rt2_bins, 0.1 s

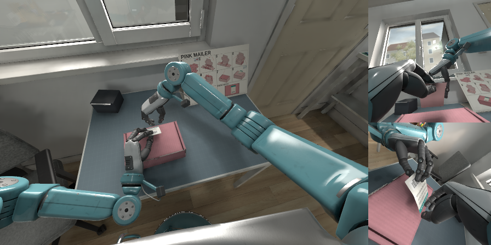R 517 53 128, 0 0 -100, -11 99 0, 14, tips 15 32 125, 21 61 126, 4 61 125. L 436 71 159, 83 -44 -34, -51 -34 -79, 0, tips 15 -42 123, 21 -52 125, 5 -57 124. Base. Camera 170 -11 565, 60 -9 -80, -15 -99 0

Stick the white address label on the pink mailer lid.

0 126 131 127 128 128 129 218 128 128 128 128 128 128 128 128 128 125 127 118 127 128 129 255 128 128 128 128 128 128 128 128 128 128 128 128
